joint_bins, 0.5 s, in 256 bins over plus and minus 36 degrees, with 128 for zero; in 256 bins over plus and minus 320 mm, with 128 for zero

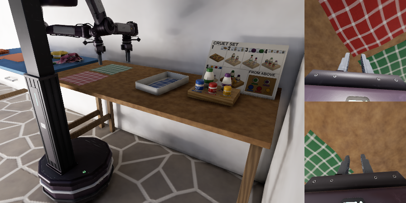R joints 15 6 -8 74 -71 -81 -68, 467 -161 908, 0 0 -100, -58 -81 0, 30. L joints -3 4 -45 93 -21 -88 31, 300 -42 906, 0 0 -100, 58 82 -1, 30. Torso joints 945. Base. Camera -676 -1134 1232, 76 50 -41, 55 -83 -1

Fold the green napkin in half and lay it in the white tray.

132 126 112 117 174 135 154 107 132 129 176 118 85 137 66 106 128 128 128 128
